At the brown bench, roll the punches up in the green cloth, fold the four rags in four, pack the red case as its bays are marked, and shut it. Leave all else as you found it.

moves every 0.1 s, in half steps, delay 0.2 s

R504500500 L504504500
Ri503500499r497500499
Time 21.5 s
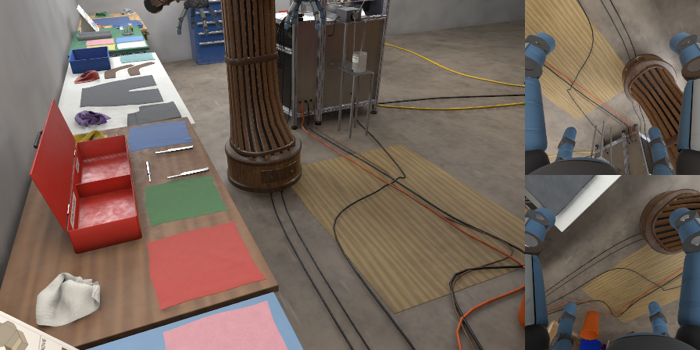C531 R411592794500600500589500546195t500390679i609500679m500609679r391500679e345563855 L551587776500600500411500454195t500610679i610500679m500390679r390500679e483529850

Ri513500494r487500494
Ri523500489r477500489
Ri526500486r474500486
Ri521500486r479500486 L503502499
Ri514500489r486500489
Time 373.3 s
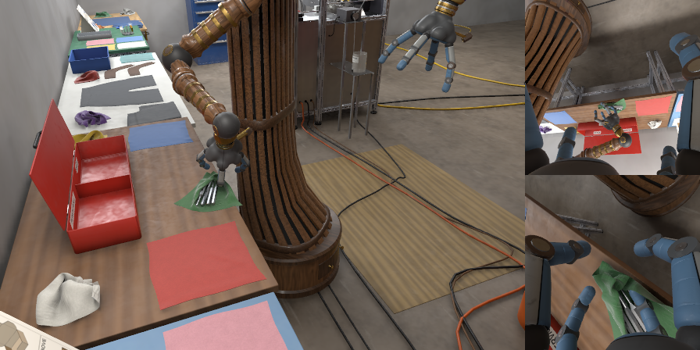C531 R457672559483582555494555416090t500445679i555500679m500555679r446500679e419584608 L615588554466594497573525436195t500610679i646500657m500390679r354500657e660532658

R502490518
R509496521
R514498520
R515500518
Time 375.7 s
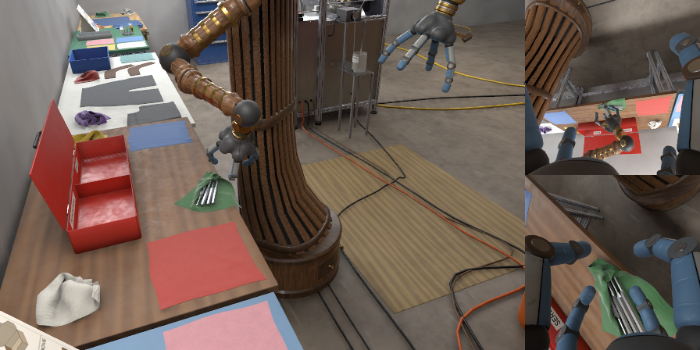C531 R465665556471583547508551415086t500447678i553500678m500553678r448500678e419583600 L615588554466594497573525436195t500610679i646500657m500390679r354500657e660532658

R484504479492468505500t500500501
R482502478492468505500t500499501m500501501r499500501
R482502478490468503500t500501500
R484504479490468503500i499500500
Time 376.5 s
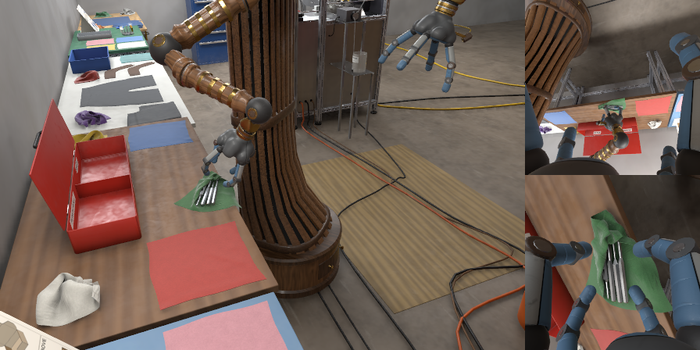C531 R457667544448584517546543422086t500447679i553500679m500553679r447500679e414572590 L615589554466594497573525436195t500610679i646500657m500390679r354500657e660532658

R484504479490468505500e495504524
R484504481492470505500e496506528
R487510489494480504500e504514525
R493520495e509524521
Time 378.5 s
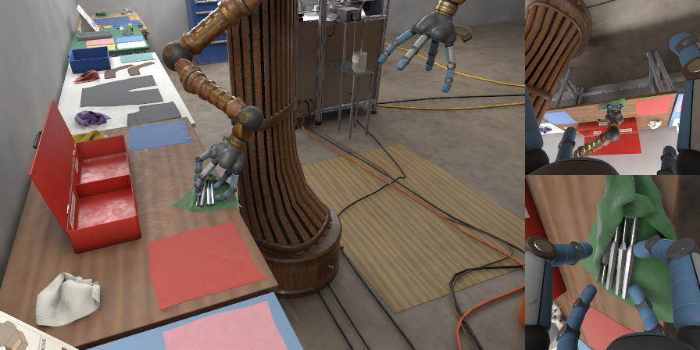C531 R447676533444582488571540443084t500448679i553500679m500552679r448500679e418584613 L615589554466594497573525436195t500610679i646500657m500390679r354500657e660532658

R494500500i497499499e503504510
hold
R497498503
hold
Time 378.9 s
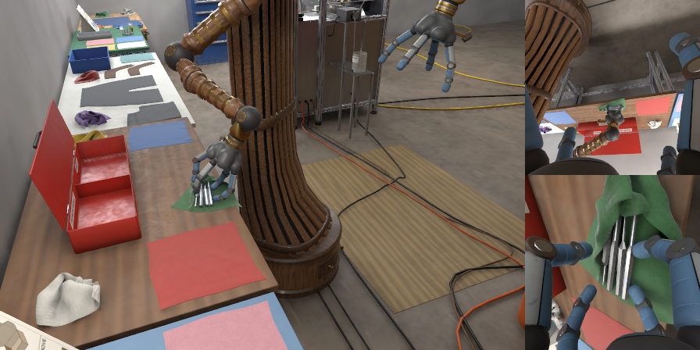C531 R445676533445582486573540445084t500448679i552500679m500552679r448500679e419585617 L615588554466594497573525436195t500610679i646500657m500390679r354500657e660532658

hold
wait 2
R503486503e510514514
R507474505501498496500i499499500m500499499e518526532
R511470506e524530539
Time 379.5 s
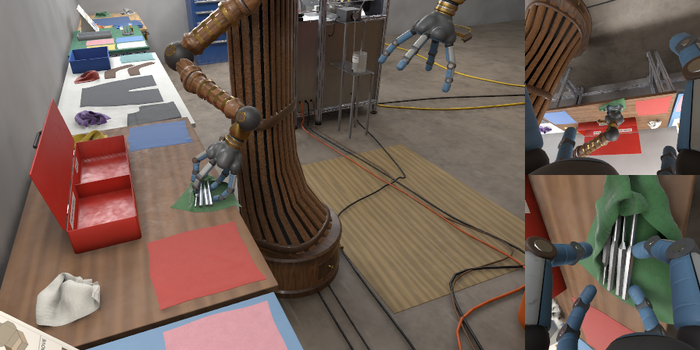C531 R445676533445582486573540445084t500448679i551500679m500552679r448500679e419585617 L615588554466594497573525436195t500610679i646500657m500390679r354500657e660532658

R509472510501502496500i501500501e526530533
R506480519506514496500e529534515
R504490529512526496500t500499500i502501500m500502501r499500500
R503496531516532497500
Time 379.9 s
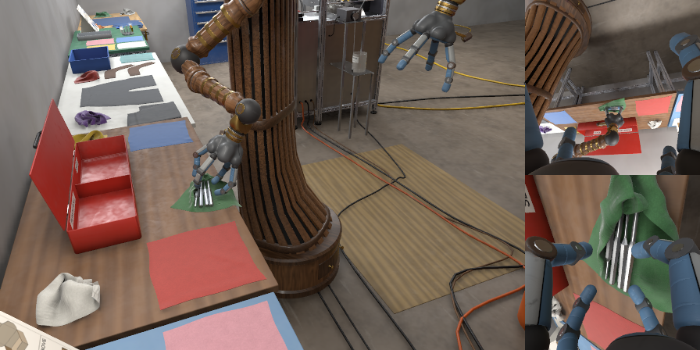C531 R447671534447584487574539446083t500448679i551499679m500551678r448500679e423590625 L615588554466594497573525436195t500610679i646500657m500390679r354500657e660532658

R504496534515532499500i502500500r498500500
R504496536516532497500m500501500e527528480
R504496536516532497500t500499500m500502500e492494459
R504496536516530497500i501500500e452450429
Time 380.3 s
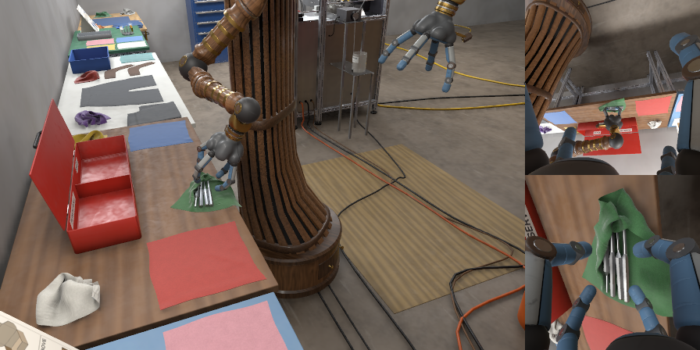C531 R448669540448585507563543435086t500447679i553500679m500552679r447500679e430598624 L615589554466594497573525436195t500610679i646500657m500390679r354500657e660532658

R500496534518532498500t500498500i502500500r499500500e443436423
R501494532518532496500t500499500e460446436
R501496532517530496500e474462454
R499506525510520497500e488480476
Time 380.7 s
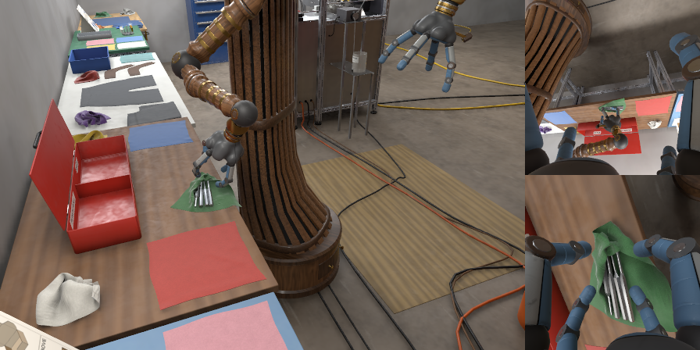C531 R449669548453584526549549428088t500446679i554500679m500554679r446500679e423591613 L615588554466594497573525436195t500610679i646500657m500390679r354500657e660532658

R496518516
R496524511
R496524511
R493514512
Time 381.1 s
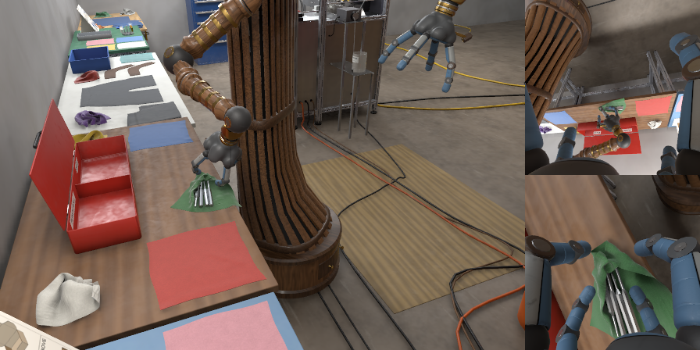C531 R449670554460582541537555425089t500445679i555500679m500554679r446500679e420586608 L615588554466594497573525436195t500610679i646500657m500390679r354500657e660532658

R489504517
R488500521
R488500521
R488498521
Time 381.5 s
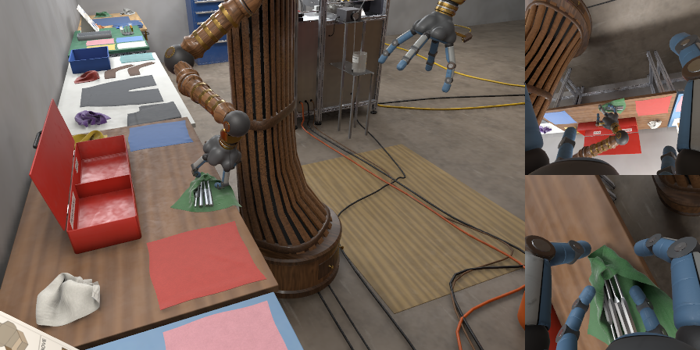C531 R448674556461582541537555426089t500445679i555500679m500554679r446500679e420586610 L615588554466594497573525436195t500610679i646500657m500390679r354500657e660532658

R490498522
R490498522
R488498521
R488500521
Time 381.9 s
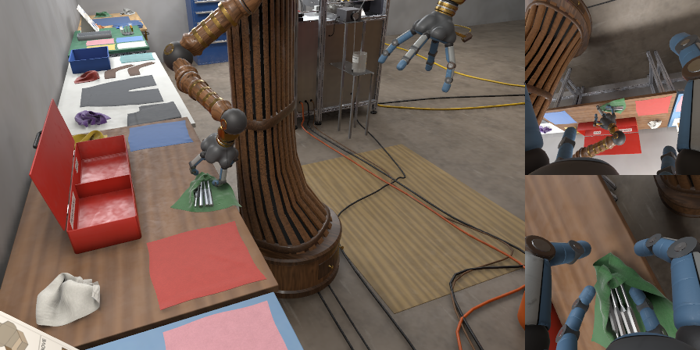C531 R446674561461582541537555425089t500445679i555500679m500554679r446500679e418584615 L615588554466594497573525436195t500610679i646500657m500390679r354500657e660532658

R488500521
R490498522
R490498520
R489494517
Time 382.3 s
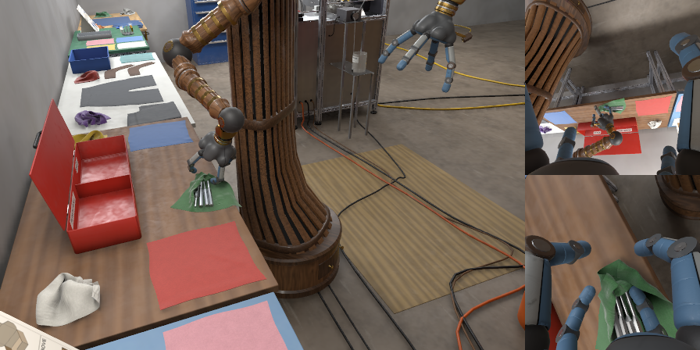C531 R443674565461582541537555426089t500445679i555500679m500554679r446500679e417582619 L615588554466594497573525436195t500610679i646500657m500390679r354500657e660532658

R490488515
R491484514
R493484514
R493486514
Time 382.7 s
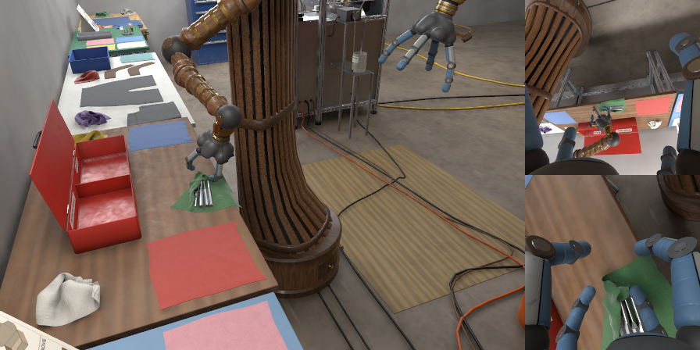C531 R441673568461582541537555425089t500445679i555500679m500554679r446500679e416580622 L615588554466594497573525436195t500610679i646500657m500390679r354500657e660532658

R494486517
R501490520
R511494523
R514496525
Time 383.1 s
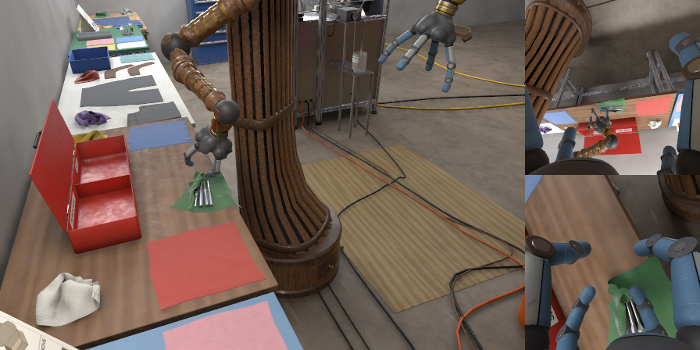C531 R440670571461582541537555426089t500445679i555500679m500554679r446500679e415578626 L615588554466594497573525436195t500610679i646500657m500390679r354500657e660532658

R514498525
R518504522
R520508520
R521510518
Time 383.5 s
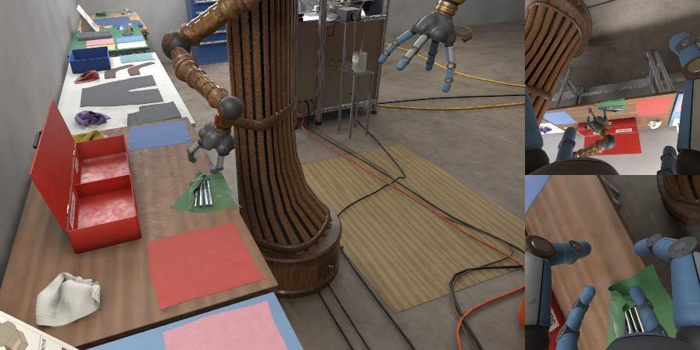C531 R443669576461582541537555425089t500445679i555500679m500554679r446500679e415578629 L615588554466594497573525436195t500610679i646500657m500390679r354500657e660532658

R521512518
R523512519
R521510518e504508495
R513506511
